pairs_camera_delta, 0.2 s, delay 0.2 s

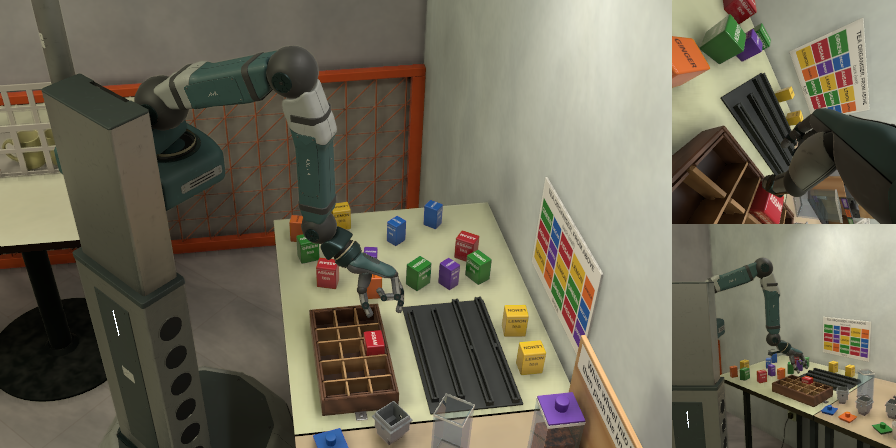R 106 187 1834, 14 97 18, 99 -14 -2, 32, tips 14 14 124, 15 79 125, 6 44 74. Base. Camera 1356, -2 -80 -60

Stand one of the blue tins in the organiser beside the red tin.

position x=+37 y=-69 z=+85 rotation rx=+16.9 ry=+7.0 rz=-3.2 grip=+1 thumb thumb_x=+0 thumb_y=+0 thumb_z=+0 index index_x=+0 index_y=+0 index_z=+0 middle middle_x=+0 middle_y=+0 middle_z=+1 | base forward=+0 left=+0 turn_left=+0.0
